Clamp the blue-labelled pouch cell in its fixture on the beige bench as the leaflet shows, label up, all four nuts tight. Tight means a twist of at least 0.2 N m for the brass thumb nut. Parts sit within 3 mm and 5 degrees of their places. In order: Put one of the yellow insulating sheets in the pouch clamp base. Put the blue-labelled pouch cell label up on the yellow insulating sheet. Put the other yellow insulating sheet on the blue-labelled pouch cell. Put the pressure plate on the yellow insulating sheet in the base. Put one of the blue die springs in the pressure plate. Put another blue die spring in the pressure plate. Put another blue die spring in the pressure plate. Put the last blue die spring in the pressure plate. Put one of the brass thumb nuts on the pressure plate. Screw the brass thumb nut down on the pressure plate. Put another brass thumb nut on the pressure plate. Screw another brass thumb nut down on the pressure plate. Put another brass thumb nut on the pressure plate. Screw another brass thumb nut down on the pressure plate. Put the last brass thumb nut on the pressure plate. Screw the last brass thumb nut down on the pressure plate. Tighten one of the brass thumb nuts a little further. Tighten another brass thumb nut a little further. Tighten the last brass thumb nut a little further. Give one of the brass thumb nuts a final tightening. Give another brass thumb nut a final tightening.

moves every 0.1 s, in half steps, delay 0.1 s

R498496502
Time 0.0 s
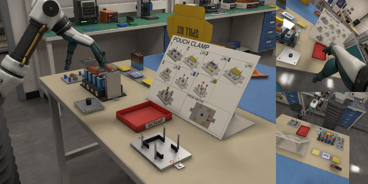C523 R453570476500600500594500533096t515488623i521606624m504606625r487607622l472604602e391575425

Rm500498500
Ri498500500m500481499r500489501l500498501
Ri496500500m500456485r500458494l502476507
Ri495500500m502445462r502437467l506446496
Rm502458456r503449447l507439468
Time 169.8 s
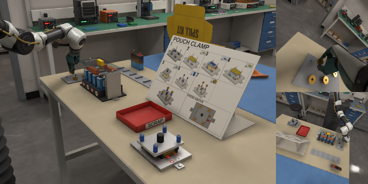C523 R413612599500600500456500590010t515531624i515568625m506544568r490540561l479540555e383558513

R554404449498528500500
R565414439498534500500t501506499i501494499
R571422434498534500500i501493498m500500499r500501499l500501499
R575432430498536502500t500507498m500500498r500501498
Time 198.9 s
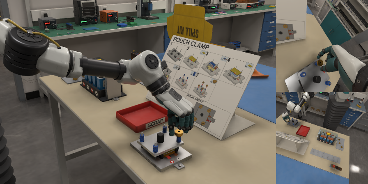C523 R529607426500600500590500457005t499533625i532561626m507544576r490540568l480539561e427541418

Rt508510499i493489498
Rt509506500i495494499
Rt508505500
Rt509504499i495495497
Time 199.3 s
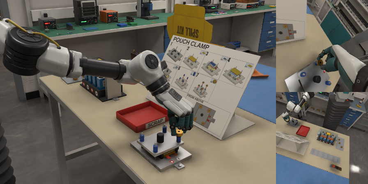C523 R529607426500600500590500457001t502535625i528558626m507544576r490540568l480539561e427541418

Rt510505498i494495497
Rt511505498i493495497
Rt512506498i493494498
Rt512508498i494493498
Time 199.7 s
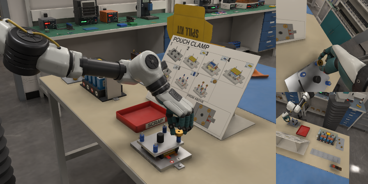C523 R529607426500600500590500457008t508530625i522562626m507544576r490540568l480539561e427541418

Rt511509498i495492498
Rt509510497
Rt504499500i497502500
Rt503496500i498505500
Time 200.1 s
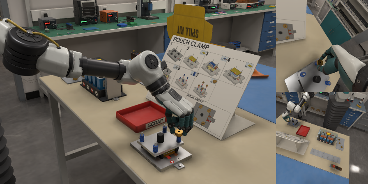C523 R529607426500600500590500457011t515528625i516564626m507544576r490540568l480539561e427541418

Rt501496500i499505500
Rt496497499i504503499
Rt488501500i511499500
Rt484506500i515495500
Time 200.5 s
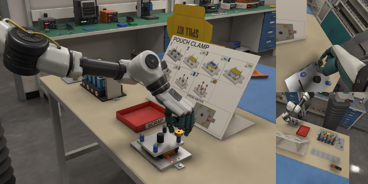C523 R529607426500600500590500457017t512524625i520568626m507544576r490540568l480539561e427541418

Rt485508500i513493500
Rt494509499i506492499
Rt502510499i498491498
Rt508511499i494489498
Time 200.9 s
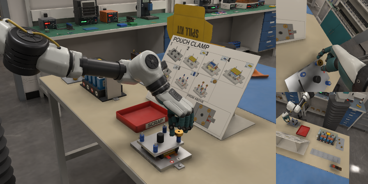C523 R529607426500600500590500457002t500534624i531559625m507544576r490540568l480539561e427541418

Rt509506500
Rt509505500i496494499
Ri495495498
Rt510505499i494495497
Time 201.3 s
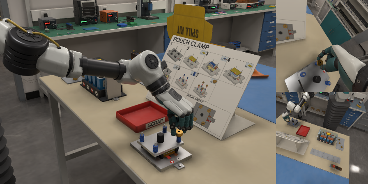C523 R529607426500600500590500457002t502534625i528558626m507544576r490540568l480539561e427541418

Rt511505498i493495497
Rt512506498i493495497
Rt512507498i493494498
Rt511508498i494493498
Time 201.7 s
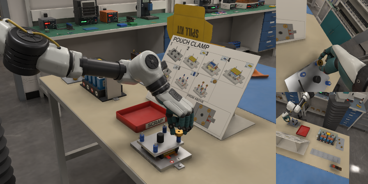C523 R529607426500600500590500457009t509530625i521563626m507544576r490540568l480539561e427541418

Rt510510497i496492498
Rt505510497
Rt503505498i499496498
Rt502498499i499503499
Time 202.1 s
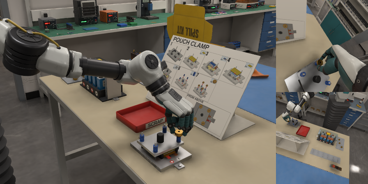C523 R529607426500600500590500457011t514528625i516564626m507544576r490540568l480539561e427541418

Rt503495500i499506500
Rt502496500
Rt500497500
Rt499499500i501501500
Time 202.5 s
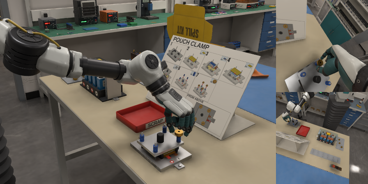C523 R529607426500600500590500457018t516523624i515570626m507544576r490540568l480539561e427541418

Rt498500500
Rt500501500i499500500
Rt500501500i499500500m500500499r500500499l500500499
Rt499500500m500499498r500500498
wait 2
R496498500
R496500500
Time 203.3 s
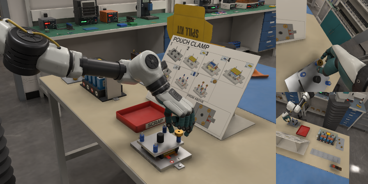C523 R529607426500600500590500457017t515524624i515570626m507543574r490540566l479539560e427541418

hold
hold
R494494502
hold
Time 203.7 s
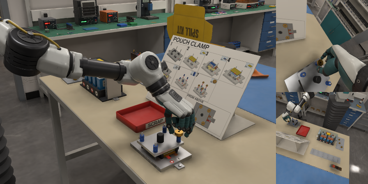C523 R529608426500600500590500457017t515524624i515570626m507543574r490540566l479539560e427542418

Rt500505500i500493500m499500500
hold
Ri501493500
Ri500497499
